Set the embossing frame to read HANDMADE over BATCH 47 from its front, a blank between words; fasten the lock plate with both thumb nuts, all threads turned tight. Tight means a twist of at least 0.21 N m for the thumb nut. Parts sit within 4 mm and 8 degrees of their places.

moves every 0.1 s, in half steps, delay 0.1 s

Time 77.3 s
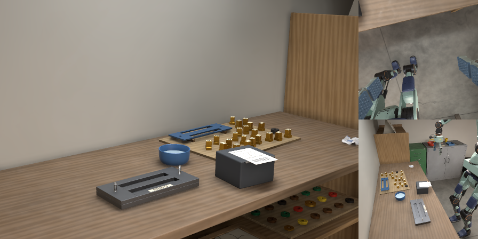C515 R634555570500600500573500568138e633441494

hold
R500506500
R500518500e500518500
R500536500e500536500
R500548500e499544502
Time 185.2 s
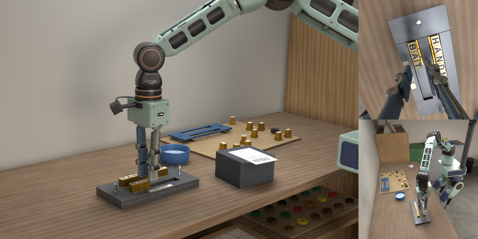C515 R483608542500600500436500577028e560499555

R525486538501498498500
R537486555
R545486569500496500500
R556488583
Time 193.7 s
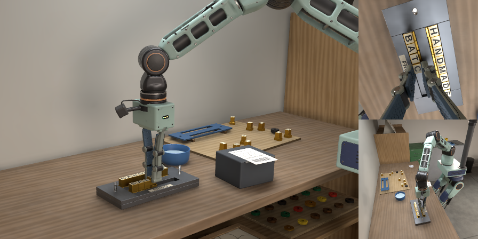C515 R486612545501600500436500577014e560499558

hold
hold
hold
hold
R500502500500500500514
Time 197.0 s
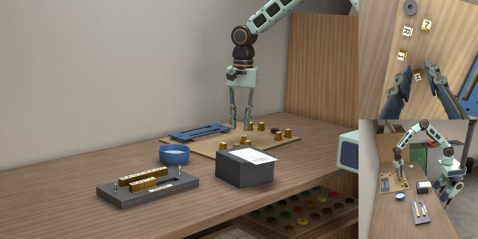C515 R552604642500600499404500529028e612485603

R522522532500494500500
R511518517
hold
hold
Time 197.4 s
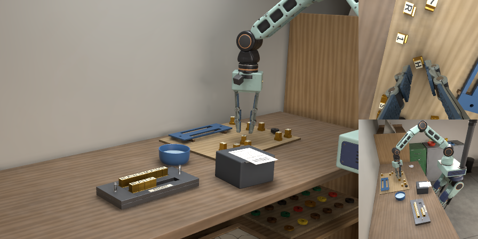C515 R557609651500600499403500524028e614489608

hold
hold
R498512499
R498522499
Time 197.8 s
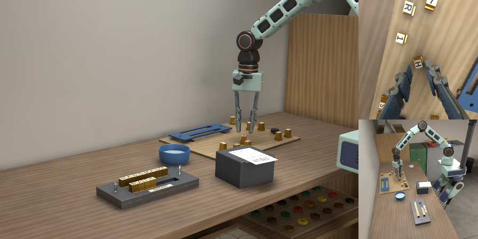C515 R557609651500600500403500524028e614489608

R498528499
R498526499502500501479
R500516500
hold
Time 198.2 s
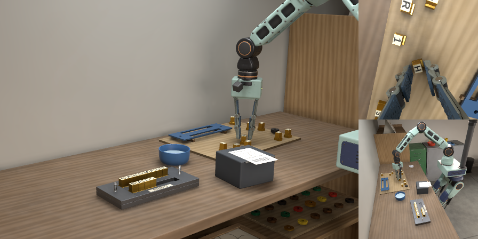C515 R557615650500600500403500524021e613491609

hold
hold
hold
R500494500
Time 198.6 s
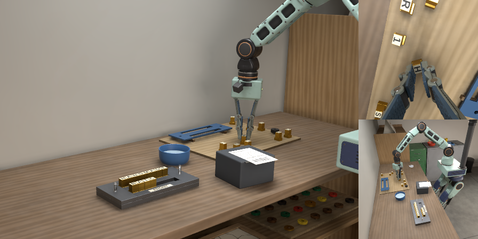C515 R557615651500600501403500524014e613491609

R500468500
R498444499
R493442492
R486458479498504499500
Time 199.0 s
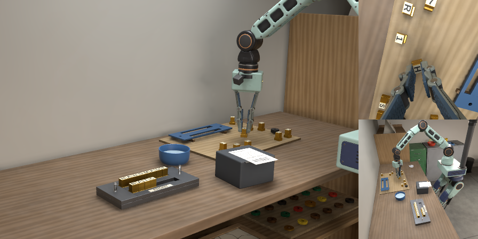C515 R557607650500600501403499524014e614488607

R474470459498508499500
R463472442500510500500
R447474420500514500500
R437478404498516499500
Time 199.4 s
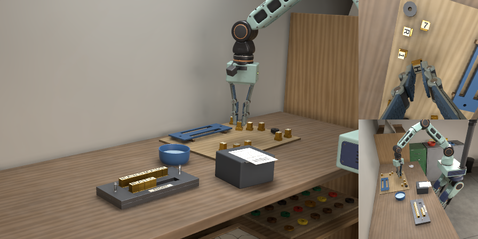C515 R550600640500600501405499531014e612482601

R431486394498518499500
R426492387500520500500e456488459
R429498389500520500500
R429500386498520499500
